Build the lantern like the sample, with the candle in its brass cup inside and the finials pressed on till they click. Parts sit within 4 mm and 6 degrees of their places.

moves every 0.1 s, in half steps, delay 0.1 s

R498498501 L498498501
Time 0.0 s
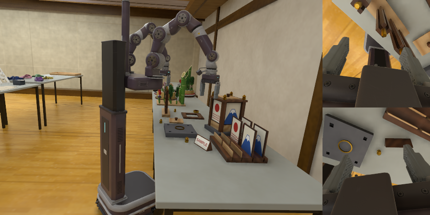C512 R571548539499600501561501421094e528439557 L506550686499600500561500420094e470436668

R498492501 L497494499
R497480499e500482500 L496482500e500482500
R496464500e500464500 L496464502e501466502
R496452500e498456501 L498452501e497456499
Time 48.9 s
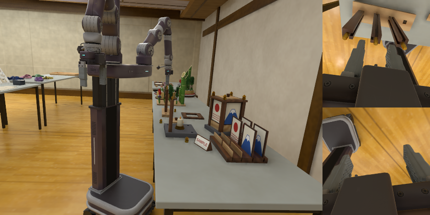C512 R430529452500600501455501410094e428419497 L513548688500600499501499400040e500424671

hold
hold
hold
L499500498
Le497502488
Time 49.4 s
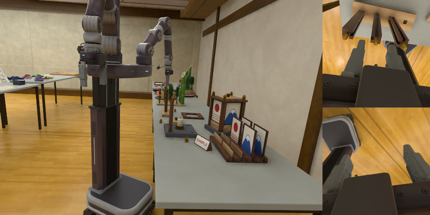C512 R430529452500600501455501410094e428419497 L513548688500600500501500400040e500424671

hold
hold
L503518501
L505538502500498500500
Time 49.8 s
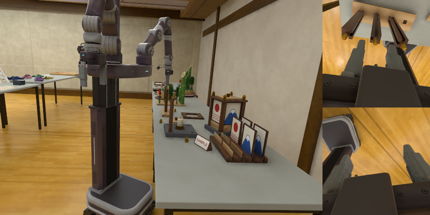C512 R430529452500600501455501410094e428419497 L513548688500600500501500400040e500424671

L505546502
L503546501
L500542500
L497534499
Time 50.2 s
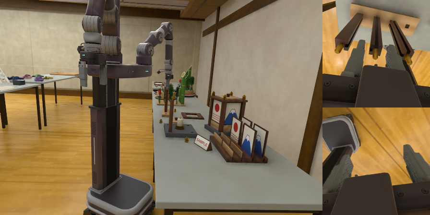C512 R430529452500600501455501410094e428419497 L514559688500600499502499400040e505432676

L497518499
hold
hold
L500500500500500500460
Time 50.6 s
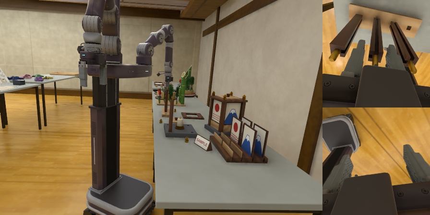C512 R430529452500600501455501410094e428419497 L513562688500600500502500400040e507436679

L500500500
hold
hold
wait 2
L500476500
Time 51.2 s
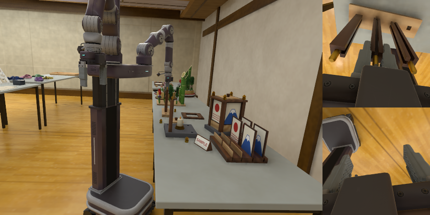C512 R430529452500600501455501410094e428419497 L513562688500600500502500400021e507436679

L502450499
L514428496500494500500
L532422487500488500500
L557448458500480500500
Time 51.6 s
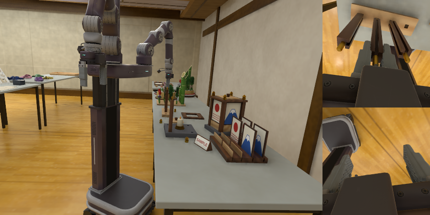C512 R430529452500600501455501410094e428419497 L515553688500600500504500400021e504428673

L575480425500470500500
L576498402497466499500
L564506392497466499500
L555506386497464499500
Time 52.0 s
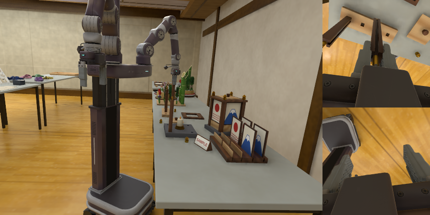C512 R430529452500600501455501410094e428419497 L529546674499600501524501403021e511423659

L549504384497464499500
L544504382497464499500
L541504381497464499500
L540506379496464497500
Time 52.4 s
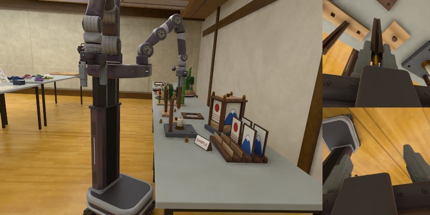C512 R430529452500600501455501410094e428419497 L540548649499600501549501413021e521424642

L537506381497466499500
L534504380497466499500
L531504379497464499500
L529504378497464499500
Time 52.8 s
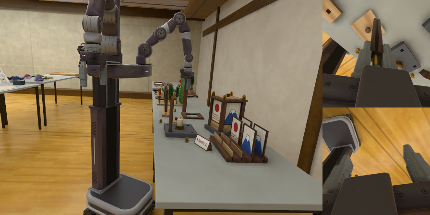C512 R431529452500600501455501410094e428419497 L549549623499600501571501429021e525426623

L526504377497464499500
L524504378497464499500
L523506379497466499500
L519506376497464499500
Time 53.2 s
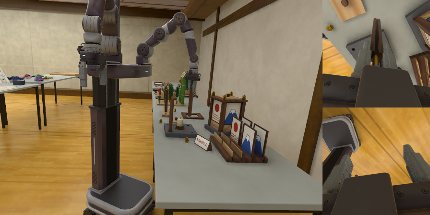C512 R430529452500600501455501410094e428419497 L555550597500600501587501451021e526430606

L515504376497464499500
L511504378497466499500
L504506377496464500500
L493504377496464500500
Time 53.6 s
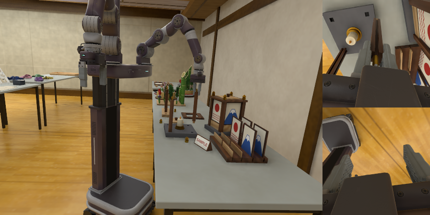C512 R430529452500600501455501410094e428419497 L559551573500600502596501472021e525437590

L484504386497468499500
L473504413497472499500
L464502446497480499500
L476500476498490501500
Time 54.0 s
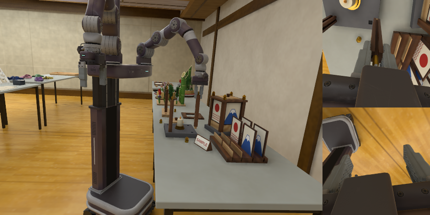C512 R430529452500600501455501410094e428419497 L556552546500600501600500500021e521444578

hold
hold
hold
hold
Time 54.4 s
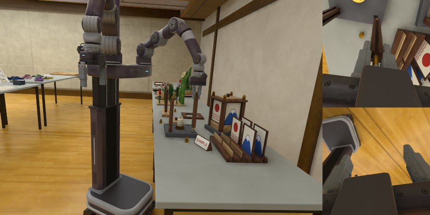C512 R430529452500600501455501410094e428419497 L553553543499600500600501504021e519444576

hold
L497496504
hold
hold
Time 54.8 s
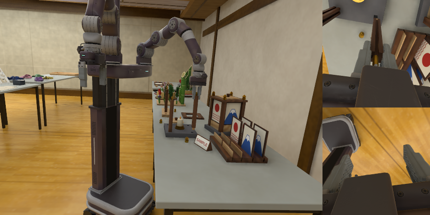C512 R430529452500600501455501410094e428419497 L553553543500600500600500504021e519444576

hold
hold
L494514507500498500500
L491526509
L493518508499498498500
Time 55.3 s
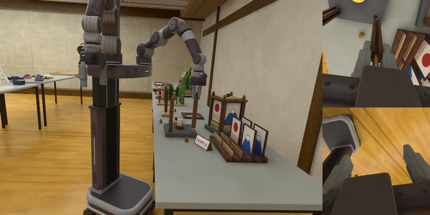C512 R430529452500600501455501410094e428419497 L553554543499600500600501505021e519445576

hold
hold
hold
L499500503
L496504502
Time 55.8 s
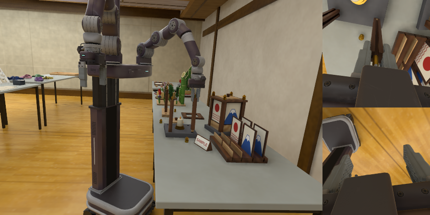C512 R430529452500600501455501410094e428419497 L552556544500600500600500506021e519445575

L496506502
L499506503
L499506503
L499508503
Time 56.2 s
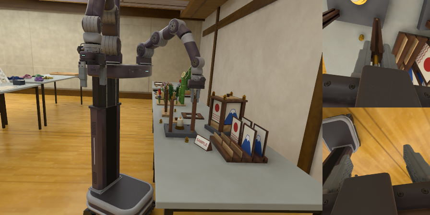C512 R430529452500600501455501410094e428419497 L552558544500600500600500506021e520446575

L499508503
L499508503
L499508503
L499508503
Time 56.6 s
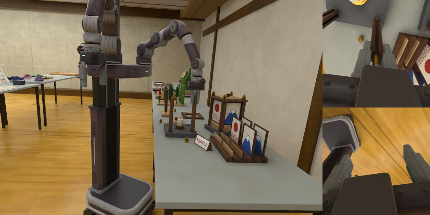C512 R430529452500600501455501410094e428419497 L552560544500600500600500506021e520448574

L499506503
hold
L499498503
hold
hold
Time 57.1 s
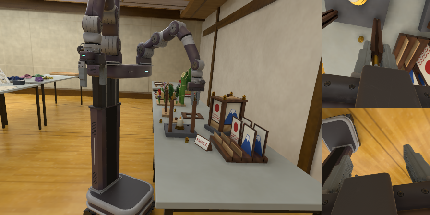C512 R430529452500600501455501410094e428419497 L552561544500600500600500506021e520449574

hold
hold
hold
L499498503500500500519
hold
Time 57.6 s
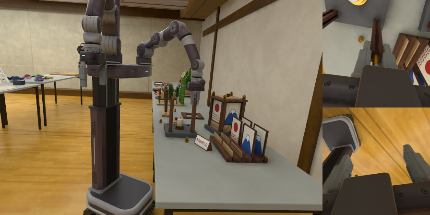C512 R430529452500600501455501410094e428419497 L552561544500600500600500506023e520449574

hold
hold
hold
hold
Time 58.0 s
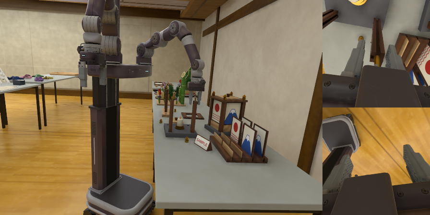C512 R430529452500600501455501410094e428419497 L552561544500600500600500506040e520449574

hold
hold
L500498504
hold
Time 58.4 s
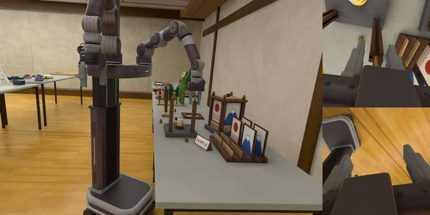C512 R430529452500600501455501410094e428419497 L552561544500600500600500506040e520449574

hold
hold
hold
hold
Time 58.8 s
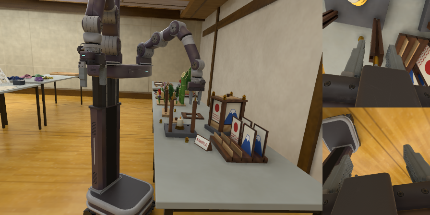C512 R430529452500600501455501410094e428419497 L552561544500600500600500506040e520449574

L499472503
L498444505
L496420511
L492410521
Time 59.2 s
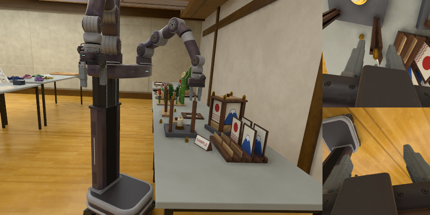C512 R430529452500600501455501410094e428419497 L552553544500600500600500505040e519444576

L484432552
L477464584
L472488600501502502500
L469500603
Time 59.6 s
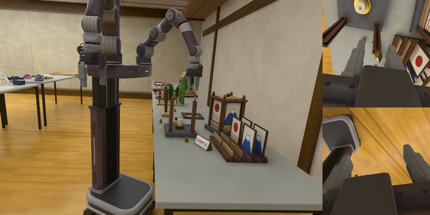C512 R430529452500600501455501410094e428419497 L548541557501600499600499505040e515430584

L470504605
L470504605
L468506606
L468506606
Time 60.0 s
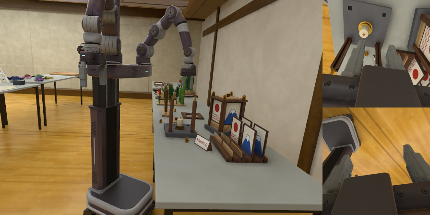C512 R430529452500600501455501410094e428419497 L542542579500600499600500505040e514423595

L468506606502502499500
L469506608
L469506608
L468506606
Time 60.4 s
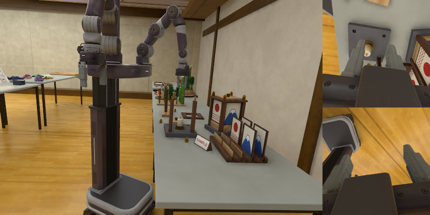C512 R430529452500600501455501410094e428419497 L535543601500600499600500504040e515419607

Re500498500 L468504606503502501500e495498569
L468504606
L466506607
L466506607
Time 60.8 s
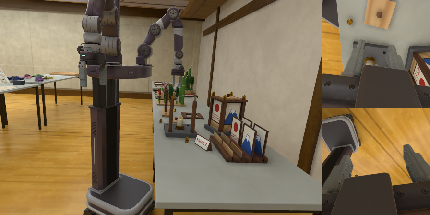C512 R430529452500600501455501410094e428419497 L528544624500600500600500503040e514419622

L469506608
L471502607
L471500607500502500500
L471498608
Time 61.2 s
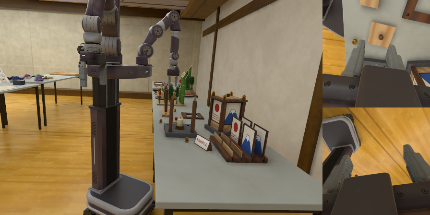C512 R430529452500600501455501410094e428419497 L521546646500600500600500503040e514420640

L472498606
L475496602
L479496587
L485496567500502500500
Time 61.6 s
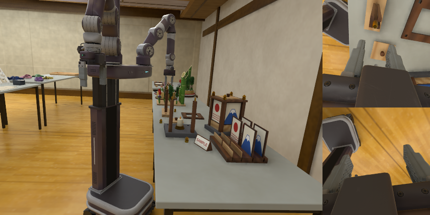C512 R430529452500600501455501410094e428419497 L515547667500600500600500502040e507421658

L491498537
hold
hold
hold
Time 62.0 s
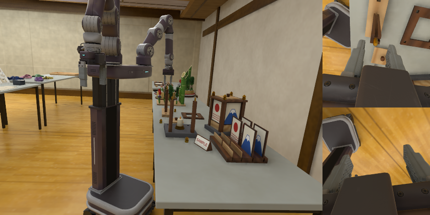C512 R430529452500600501455501410094e428419497 L513547674500600500600500501040e503421663

hold
hold
hold
L499500498
hold
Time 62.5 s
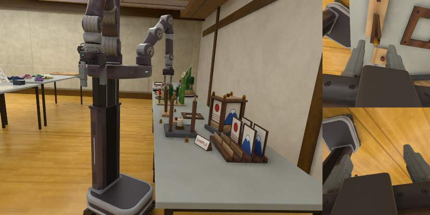C512 R430529452500600501455501410094e428419497 L513547674500600500600500501040e503422663

L500500500
hold
hold
L498520501500498500500
L497540504500496500500
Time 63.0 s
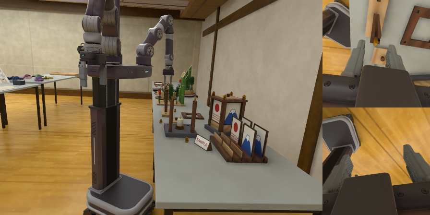C512 R430529452500600501455501410094e428419497 L513547673500600500600500501040e504422663

L499548503500496500500
L501548502
L500544500
L497536499
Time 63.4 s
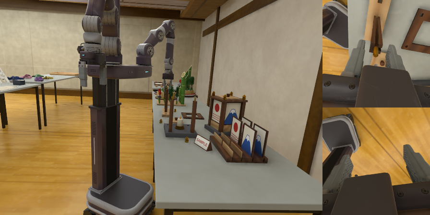C512 R430529452500600501455501410094e428419497 L513558674500600500600500503040e509431669

L498518501
L498504501
Re500498500 Le495500494
hold
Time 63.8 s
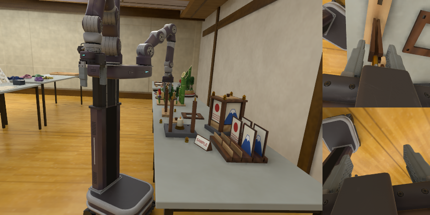C512 R430529452500600501455501410094e428419497 L513563674500600500600500503040e511435672

hold
L500498500500500500460
hold
hold
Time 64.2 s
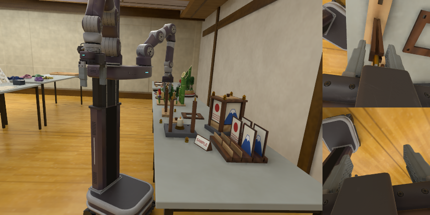C512 R430529452500600501455501410094e428419497 L513562674500600500600500504023e511435671

hold
hold
hold
L500478500
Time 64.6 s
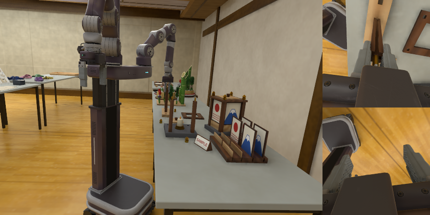C512 R430529452500600501455501410094e428419497 L513562674500600500600500504022e511435671

L501456497
L503434488500506500500
L505424473500514500500
L515446438500530500500
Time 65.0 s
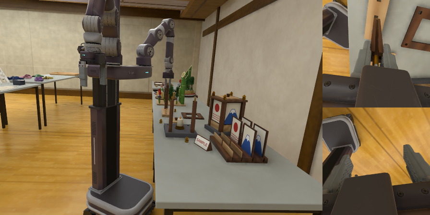C512 R430529452500600501455501410094e428419497 L514552672500600500600500500022e507427666

L522480401500544500500
L524498387498550501500
L520506382499554503500
L515510382500554500500
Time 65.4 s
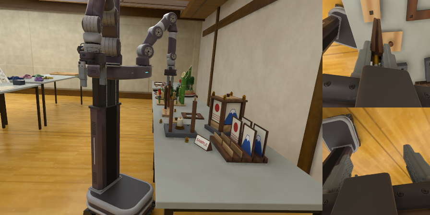C512 R430529452500600501455501410094e428419497 L518547651500600500595500468022e510420650

L511508382500554500500
L507506384498552501500
L503506384498554501500
L498506384497554499500
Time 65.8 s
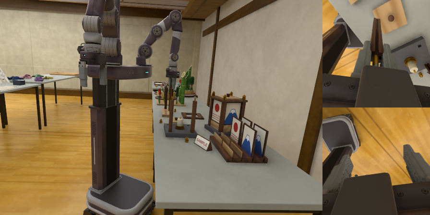C512 R430529452500600501455501410094e428419497 L520549626500600501575501433022e518422628

L494506384496554500500
L492508384496554502500
L488508386498554501500
L481508390497552499500
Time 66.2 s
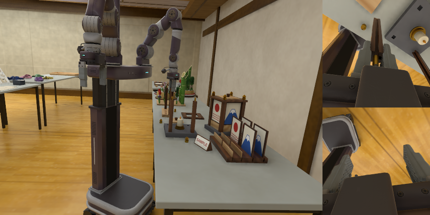C512 R430529452500600501455501410094e428419497 L519551600499600501542501409022e515424605

L479508395497550499500
L481508418500540500500
L484506443500528500500
L491504471497516499500
